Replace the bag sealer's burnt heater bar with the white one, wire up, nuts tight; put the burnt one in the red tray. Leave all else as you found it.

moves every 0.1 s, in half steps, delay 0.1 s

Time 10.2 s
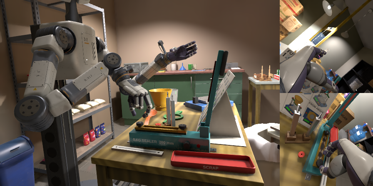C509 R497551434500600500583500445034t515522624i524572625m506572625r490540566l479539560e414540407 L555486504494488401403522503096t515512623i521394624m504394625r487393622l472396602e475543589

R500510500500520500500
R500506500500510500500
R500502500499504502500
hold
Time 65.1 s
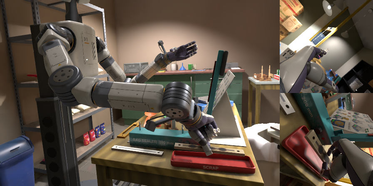C509 R550571387547587487527499596011t518528607i518564608m507545562r490543556l478541551e450516397 L555486504494488401403522503096t515512623i521394624m504394625r487393622l472396602e475542589

R501520498501500506500
R498510499
R498502499499500502500
hold
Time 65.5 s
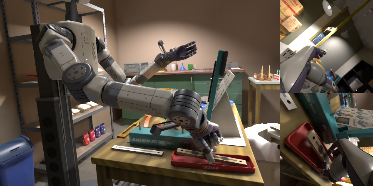C509 R551576387542590488527499596011t518528607i518564608m507545562r490543556l478541551e456515400 L555486504494488401403522503096t515512623i521394624m504394625r487393622l472396602e475542589

hold
R500500500t500507497i502491496
Rt500503499i501497499
Rt500499500i500501500
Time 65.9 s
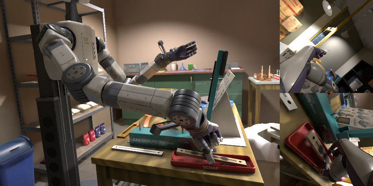C509 R551576387542590488527500596011t518528607i518564608m507545562r490543556l478541551e455515400 L555486504494488401403522503096t515512623i521394624m504394625r487393622l472396602e475542589

Rt500496500i499503500
Rt500494501i499505500
Rt499494500i499506500m500499505r500498504l500500503
Rt499498499m500499506r500499503l500499503
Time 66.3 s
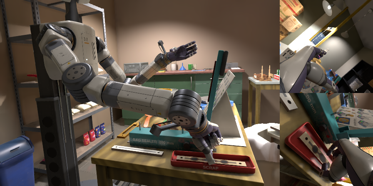C509 R551576387542590488527500596017t518525607i517567608m507545562r490543556l478541551e455515400 L555486504494488401403522503096t515512623i521394624m504394625r487393622l472396602e475542589

Rt499500499m500501507r500498506l501498506
R500498500i500500499m500500506r500499504l500499503
R500492500m500499505r500500504l500500503
R500484500r500500502l500500502
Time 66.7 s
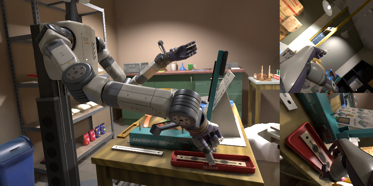C509 R551576387542590488527500596021t517522606i517572608m507544571r490541562l478540556e455515400 L555486504494488401403522503096t515512623i521394624m504394625r487393622l472396602e475542589

R500474500m500500502r500500502
R500466500r500500502
R500476500r500500502l501500501
Rr500499501
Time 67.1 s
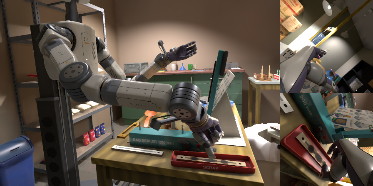C509 R551570387542590488527500596020t517522606i517571607m507544574r490541565l478540558e454514398 L555486504494488401403522503096t515512623i521394624m504394625r487393622l472396602e475542589

Rr500499501
Rl500499501
R497500500
R478496504500502497500
R453492511e425512463
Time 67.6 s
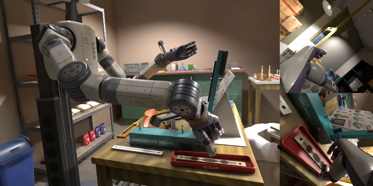C509 R551570387542590488527500596020t517522606i517571607m507544574r490540566l479539560e453514398 L555486504494488401403522503096t515512623i521394624m504394625r487393622l472396602e475542589

R427490519500502497500e393508453
R410490529499502494500
R401492535499504494500
R402494540499504494500
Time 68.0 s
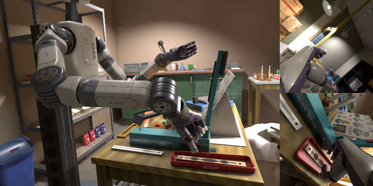C509 R537568390544589486530501596020t517522606i517571607m507544574r490540566l479539560e434515389 L555486504494488401403522503096t515512623i521394624m504394625r487393622l472396602e475543589

R401496545499504494500
R401498545499502494500
R400498544499502494500e409420469
R402498540500502497500
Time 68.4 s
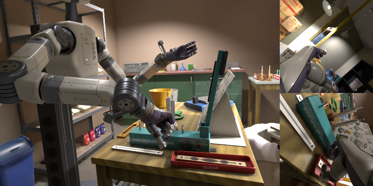C509 R514567400548586483533501594020t517522606i517571607m507544574r490540566l479539560e405503380 L555486504494488401403522503096t515512623i521394624m504394625r487393622l472396602e475543589

R408498539500502497500
R415498540501502496500e478368476
R431498534501502496500
R448502524500502497500
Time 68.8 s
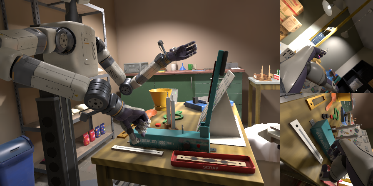C509 R497566407550585482534500594020t517522606i517571607m507544574r490540566l479539560e398484376 L555486504494488401403522503096t515512623i521394624m504394625r487393622l472396602e475543589

R458504517498502499500
R462502512498502499500
R462500515500502497500
R467502515
